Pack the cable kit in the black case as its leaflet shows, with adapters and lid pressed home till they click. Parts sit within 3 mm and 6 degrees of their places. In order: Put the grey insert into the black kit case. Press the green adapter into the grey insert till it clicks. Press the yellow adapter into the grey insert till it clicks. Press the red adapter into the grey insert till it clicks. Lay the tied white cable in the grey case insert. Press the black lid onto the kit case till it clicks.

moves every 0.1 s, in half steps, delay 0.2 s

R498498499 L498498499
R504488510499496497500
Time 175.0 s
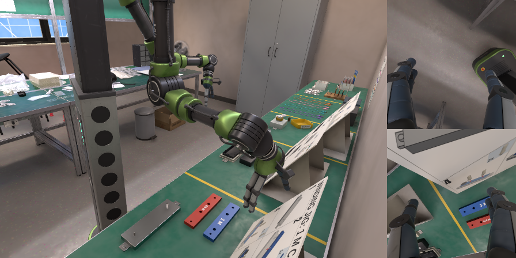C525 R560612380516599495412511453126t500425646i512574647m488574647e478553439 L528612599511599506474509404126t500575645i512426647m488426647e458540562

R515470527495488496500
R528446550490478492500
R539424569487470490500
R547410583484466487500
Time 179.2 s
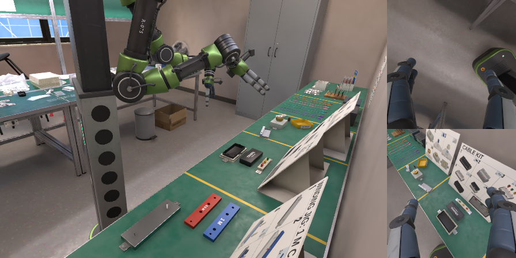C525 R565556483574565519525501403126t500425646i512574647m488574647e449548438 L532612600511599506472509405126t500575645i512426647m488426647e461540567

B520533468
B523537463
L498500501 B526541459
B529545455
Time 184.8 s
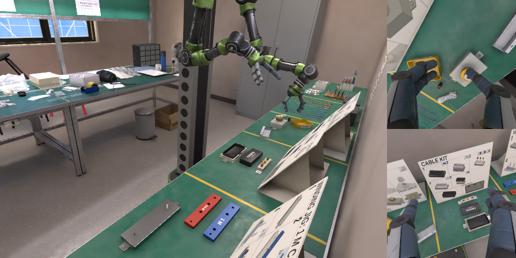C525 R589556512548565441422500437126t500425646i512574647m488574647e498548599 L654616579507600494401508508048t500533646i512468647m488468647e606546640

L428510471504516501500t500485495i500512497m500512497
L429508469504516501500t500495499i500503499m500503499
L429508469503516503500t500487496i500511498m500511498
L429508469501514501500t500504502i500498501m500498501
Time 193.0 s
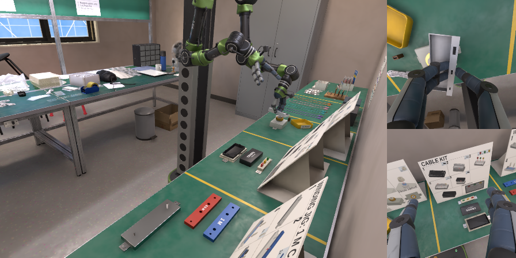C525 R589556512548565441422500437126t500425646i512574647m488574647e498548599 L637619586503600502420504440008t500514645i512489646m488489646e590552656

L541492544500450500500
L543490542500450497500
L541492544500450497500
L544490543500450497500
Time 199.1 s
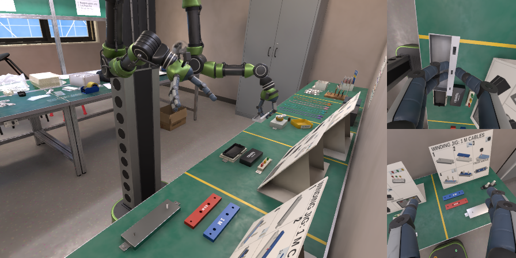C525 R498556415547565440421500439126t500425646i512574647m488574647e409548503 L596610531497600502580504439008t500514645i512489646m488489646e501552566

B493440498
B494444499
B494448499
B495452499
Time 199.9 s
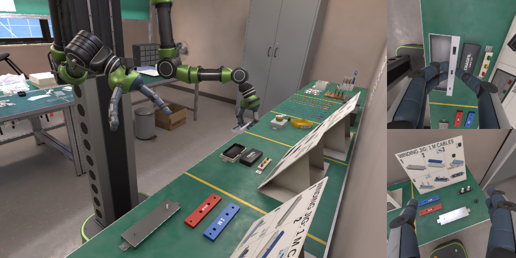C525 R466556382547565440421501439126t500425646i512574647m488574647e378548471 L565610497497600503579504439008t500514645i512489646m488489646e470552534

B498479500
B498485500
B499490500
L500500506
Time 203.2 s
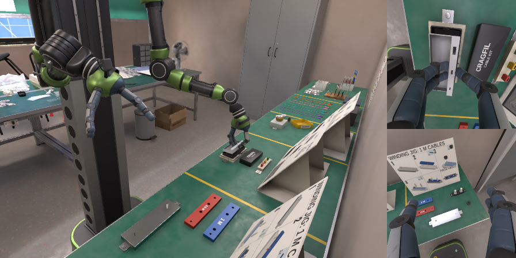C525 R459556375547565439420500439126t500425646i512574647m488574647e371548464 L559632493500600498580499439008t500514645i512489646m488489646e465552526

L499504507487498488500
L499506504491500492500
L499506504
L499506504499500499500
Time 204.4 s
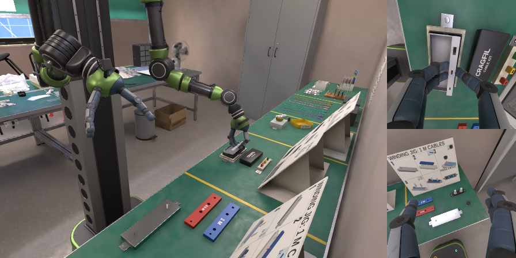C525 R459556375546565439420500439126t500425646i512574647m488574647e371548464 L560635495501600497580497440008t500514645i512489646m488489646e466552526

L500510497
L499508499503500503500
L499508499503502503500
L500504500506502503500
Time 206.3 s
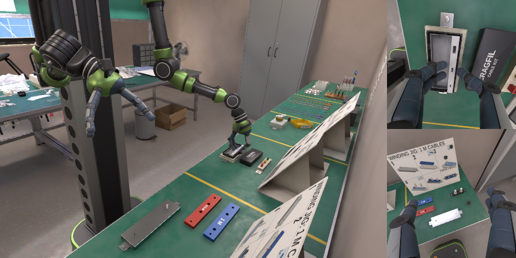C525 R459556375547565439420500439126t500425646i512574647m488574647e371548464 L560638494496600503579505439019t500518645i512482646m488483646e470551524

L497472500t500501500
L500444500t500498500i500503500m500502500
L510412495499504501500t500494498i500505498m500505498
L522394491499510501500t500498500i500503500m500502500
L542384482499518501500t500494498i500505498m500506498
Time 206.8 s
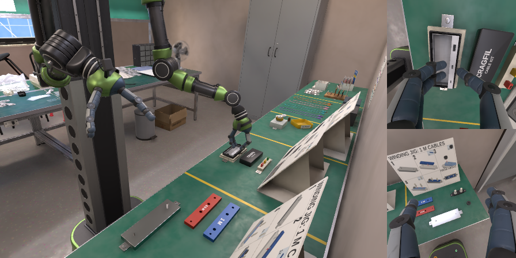C525 R459556375546565439420500439126t500425646i512574647m488574647e371548464 L561631494496600503579504439016t500517645i512484646m488484646e468552525

L556380475500524503500t500487494i500511496m500511496
L567378472500528503500t500499500i500501500m500501500
L568378471500530503500t500495499i500504499m500504499
L568378471500532503500t500509504i500493503m500493503
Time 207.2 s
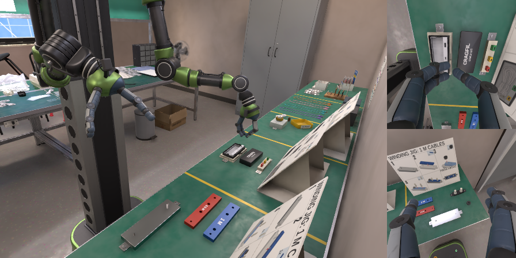C525 R459556375546565439420500439126t500425646i512574647m488574647e371548464 L569612490496600503572505430000t500507641i512492643m488492643e475550523

L568378471500532503500t500507503
L570376469500532503500
L570376469500530503500
L570378469499530501500
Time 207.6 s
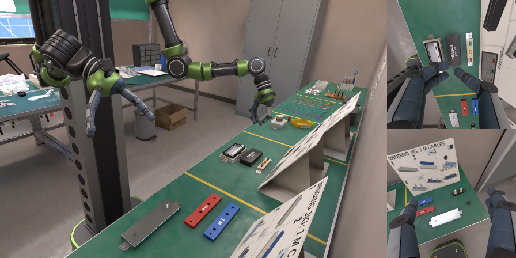C525 R459556375547565439420500439126t500425646i512574647m488574647e371548464 L580593485495600504558506419012t500515645i512486646m488486646e489546519

L567384472499530501500
L556400475499526501500
L545420481500520503500
L525448488
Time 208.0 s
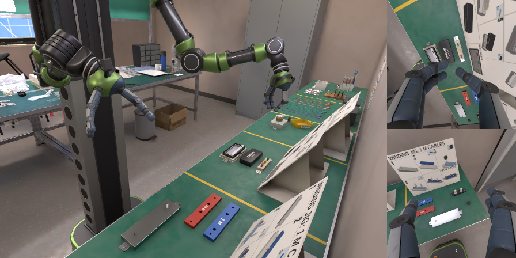C525 R459556375546565439420500439126t500425646i512574647m488574647e371548464 L591575481495600504544506410014t500516645i512485646m488485646e505537515

hold
hold
hold
hold
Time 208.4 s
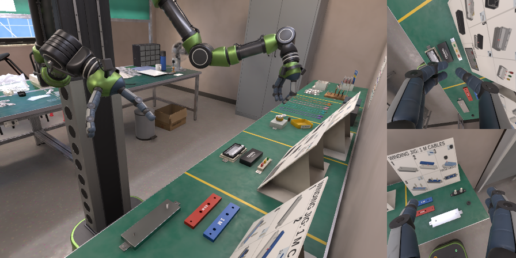C525 R459556375546565439420500439126t500425646i512574647m488574647e371548464 L595568479494600505539507408014t500516645i512485646m488485646e510533514

L499498501
R497502500 L499500501
R497508500e501510499 L499508501e503508500
R497520500e501522499 L497518500e503520500
R497532500e503536497 L497532500e501534499
R497544500e501546499 L497544500e500544500
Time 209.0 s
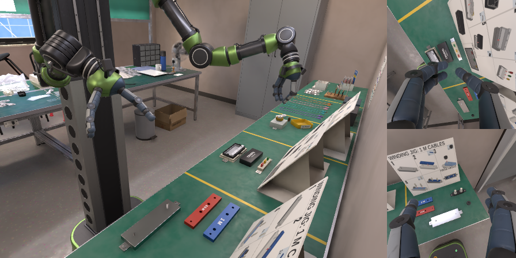C525 R459557375547565439420500439126t500425646i512574647m488574647e371549464 L595569479494600505539507408014t500516645i512485646m488485646e510534514

R497556500e500552500 L497556500e500552500
R497566500e499554501 L497564500e499556501
R497566500e499556501 L497564500e500556500
R499562501e500556500 L497558500e500556500
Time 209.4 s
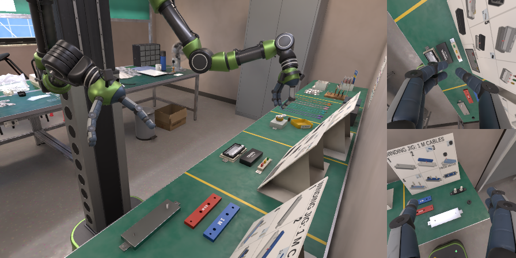C525 R459564375546565439420500439126t500425646i512574647m488574647e371557464 L595577479494600505539507408014t500516645i512485646m488485646e510542514

R499556501e500556497 L497556500e500556500
R497552500e501556496 L497552500e503554500
R497554500e501556499 L497552500e501554501
R497552500e503556497 L497550500e503554500
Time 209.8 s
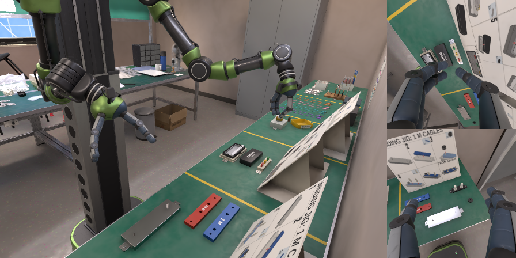C525 R459574375546565439420500439126t500425646i512574647m488574647e370566464 L595587479494600505539507408014t500516645i512485646m488485646e510552514

R497554500e501556499 L497552500e501554501
R497552500e501556499 L499552501e503554500
R497554500e501556499 L499554501e501554501
R497556500e501556499 L499554501e501554501
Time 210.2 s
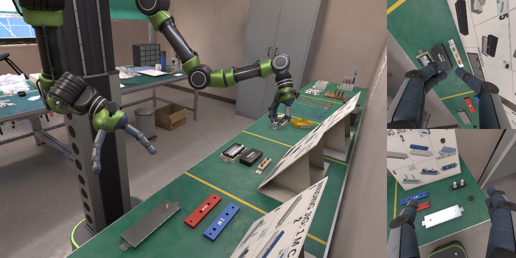C525 R459583375547565439420500439126t500425646i512574647m488574647e370575464 L595596479494600505539507408014t500516645i512485646m488485646e510560514

R497554500e501556499 L497552500e500554500
R497554500e501556499 L497552500e500554500
R499552501e501556499 L497552500e500554500
R499554501e500556497 L497554500e500554500
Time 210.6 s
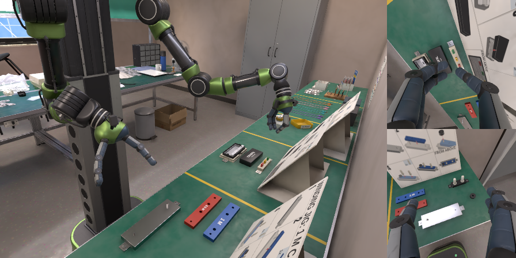C525 R459592375547565439420500439126t500425646i512574647m488574647e370584464 L595605479494600505539507408014t500516645i512485646m488485646e510569514

R499554501e501556499 L497554500e500554500
R497554500e501556499 L497552500e501554499
R497554500e501556499 L497552500e503554500
R497554500e501556499 L497552500e503554500
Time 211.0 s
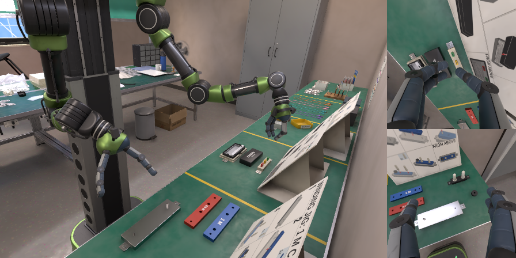C525 R459601375547565439420500439126t500425646i512574647m488574647e370593464 L595614479494600505539507408014t500516645i512485646m488485646e510578514

R497548500e503556497 L497546500e503554500
R497538500e504556493 L499538501e504550498
R497526500e504542493 L499524501e504536498
hold
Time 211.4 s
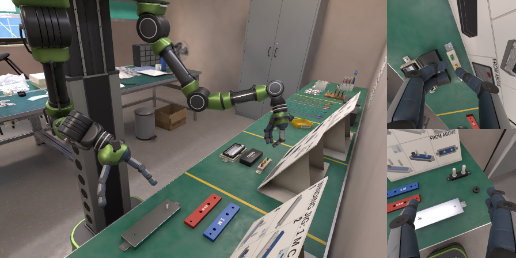C525 R459610375547565439420500439126t500425646i512574647m488574647e371602464 L595622479494600505539507408014t500516645i512485646m488485646e510587514

hold
L497500500
hold
hold
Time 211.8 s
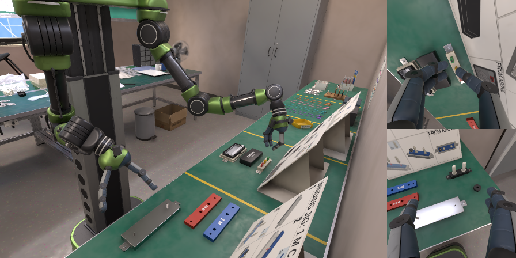C525 R459612375546565439420500439126t500425646i512574647m488574647e371605464 L595624479494600505539507408014t500516645i512485646m488485646e510590514

L499520499499502499500
L499538499
L497550500
L497546500
L497534500
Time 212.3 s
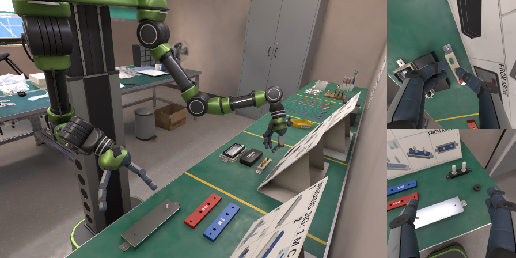C525 R459612375546565439420500439126t500425646i512574647m488574647e371605464 L595629479494600504539506408014t500516645i512485646m488485646e509590514

L497520500
hold
hold
L499500501
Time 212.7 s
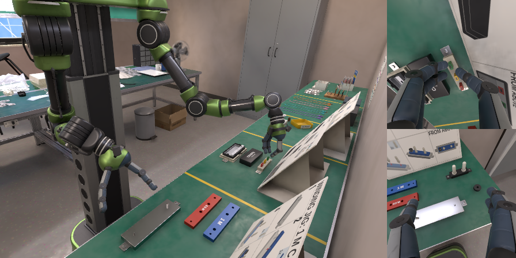C525 R459612375546565439420500439126t500425646i512574647m488574647e371605464 L595634479494600504539506408014t500516645i512485646m488485646e509591514

hold
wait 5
L497510500
L496522502500498500500
L496528502
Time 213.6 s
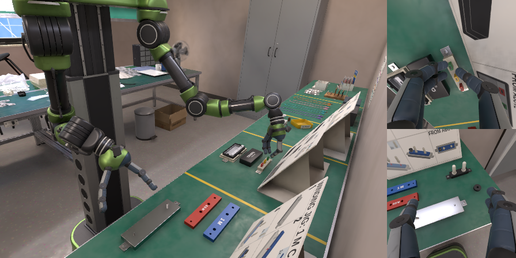C525 R459612375546565439420500439126t500425646i512574647m488574647e371605464 L595634479494600504539506408014t500516645i512485646m488485646e508591514

L496528502
L497520500
hold
hold
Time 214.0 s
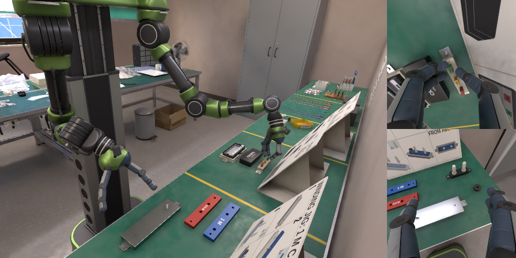C525 R459612375546565439420500439126t500425646i512574647m488574647e371605464 L595638479494600504539506408014t500516645i512485646m488485646e508592515

hold
L499500501t500496500i500504500m500504500
hold
Lt500495500i500505500m500505500
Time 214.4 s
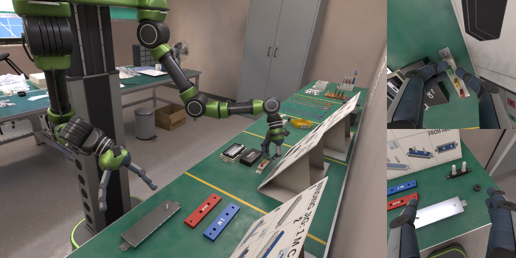C525 R459612375546565439420500439126t500425646i512574647m488574647e371605464 L594639479494600504539506408013t500516645i512486646m488486646e508592515

Lt500495500i500505500m500505500
Lt500495500i500505500m500505500
Lt500495500i500505500m500505500
Lt500499500i500501500m500501500
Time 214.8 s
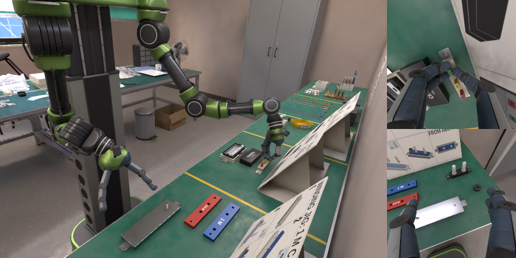C525 R459612375546565439420500439126t500425646i512574647m488574647e371605464 L595640479494600504539506408002t500510646i512491647m488491647e508592515

Lt500496498i500502499m500504498
Lt500495497i500503498
Lt500493497i500504498m500506497
Lt500494498m500506498
Li500503499
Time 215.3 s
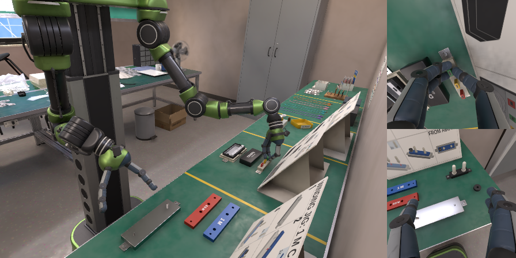C525 R459612375546565439420500439126t500425646i512574647m488574647e371605464 L595640479494600504539506408000t500509645i512493646m488491647e508592515

hold
hold
hold
L497496500
L497484500
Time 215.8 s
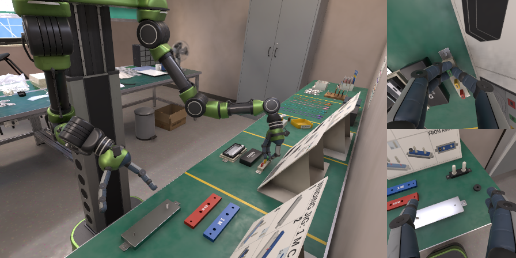C525 R459612375546565439420500439126t500425646i512574647m488574647e371605464 L595640479494600504539506408000t500509646i512493646m488491647e508592515

L497468500
L489450503
L474440511
L441452525
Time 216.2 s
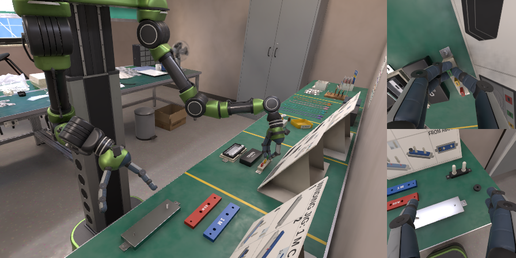C525 R459612375546565439420500439126t500425646i512574647m488574647e371605464 L594636479494600504539506408000t500509646i512493646m488491647e508592515

L409472539
L387488548
L377494553
L380496552
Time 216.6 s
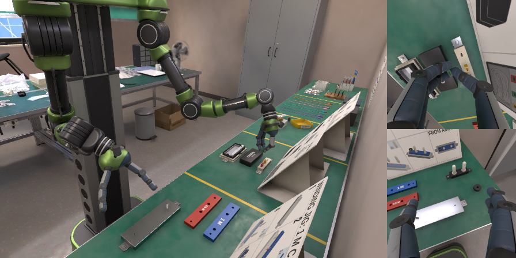C525 R459612375546565439420500439126t500425646i512574647m488574647e371605464 L583630484495600504540506408000t500509646i512493646m488491647e498598518

L386500549
L414510537
L444520525
L472520512
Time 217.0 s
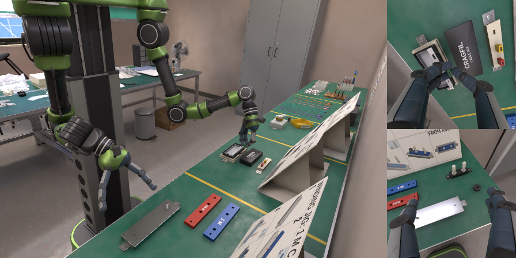C525 R459612375547565439420500439126t500425646i512574647m488574647e371605464 L565630492495600504540505408000t500509646i512493646m488491647e482605523

L487516505
hold
Lm500507497
hold
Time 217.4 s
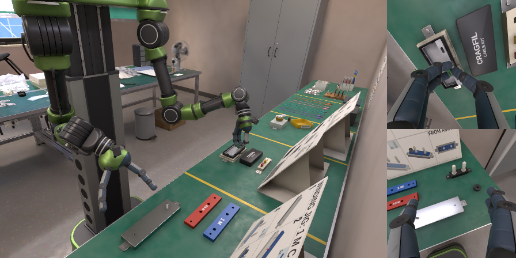C525 R459612375546565439420500439126t500425646i512574647m488574647e371605464 L561633494494600504539506408000t500509646i512493646m488491647e478606524

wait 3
L499498501
hold
hold
L499500501501502501500
